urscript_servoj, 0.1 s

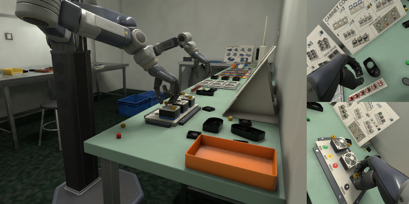R joints 45 102 -102 115 65 -49 55, 459 -94 67, -1 -1 -100, 88 47 -1, 16, tips 15 31 124, 24 62 125, 7 63 125, -10 40 65, -22 39 58. L joints 90 75 -76 106 71 -71 12, 450 405 98, 0 0 -100, -100 0 0, 22, tips 16 -28 125, 24 -65 125, 6 -65 125, -10 -40 66, -22 -40 59. Torso joints 476. Base. Camera 774 -791 267, -45 85 -26, 88 47 0
servoj([0.7877, 1.7780, -1.7868, 2.0023, 1.1390, -0.8554, 0.9563]) # right
rq_move(212) # right
set_thumb([0.015, 0.031, 0.124]) # right
set_index([0.024, 0.062, 0.125]) # right
set_middle([0.007, 0.063, 0.125]) # right
set_ring([-0.010, 0.040, 0.065]) # right
set_little([-0.022, 0.039, 0.058]) # right
servoj([1.5761, 1.3012, -1.3199, 1.8490, 1.2409, -1.2425, 0.2115]) # left
rq_move(196) # left
set_thumb([0.016, -0.028, 0.125]) # left
set_index([0.024, -0.065, 0.125]) # left
set_middle([0.006, -0.065, 0.125]) # left
set_ring([-0.010, -0.040, 0.066]) # left
set_little([-0.022, -0.040, 0.059]) # left
set_torso([0.476])
set_base([0.000, 0.000, 0.0000])

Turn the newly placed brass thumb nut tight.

servoj([0.8468, 1.7661, -1.7857, 1.9280, 1.4248, -0.7026, 0.4310]) # right
set_middle([0.007, 0.062, 0.125]) # right
set_ring([-0.010, 0.040, 0.066]) # right
set_little([-0.022, 0.039, 0.059]) # right
servoj([1.5756, 1.3017, -1.3201, 1.8491, 1.2401, -1.2427, 0.2122]) # left
rq_move(197) # left
set_thumb([0.015, -0.028, 0.125]) # left
set_middle([0.006, -0.066, 0.125]) # left
set_little([-0.021, -0.040, 0.059]) # left
